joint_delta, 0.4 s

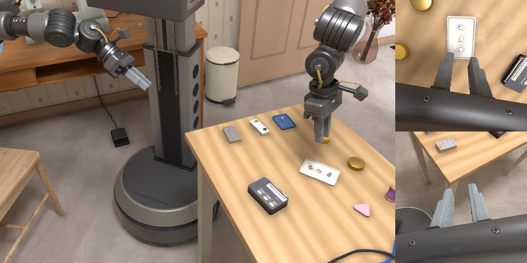R joints 65 14 -97 126 -33 -33 -125, 291 124 175, -4 80 -60, 90 29 33, 23. L joints 81 101 -103 115 -68 -20 -8, 262 642 129, 7 20 -98, 94 -34 0, 23. Torso joints 808. Camera 1016 612 714, -70 -31 -64, -40 92 0

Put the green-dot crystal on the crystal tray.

R500500500500500499500500 L503502515506479506508500
